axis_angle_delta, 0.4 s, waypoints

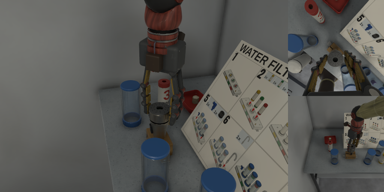R 711 141 124, 0 0 -100, 43 -90 0, 63. Camera 397 -245 474, 48 70 -53, 82 -57 -1

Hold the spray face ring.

position: -0.2 0.0 0.5; rotation: 0.00 0.00 1.00 16.7
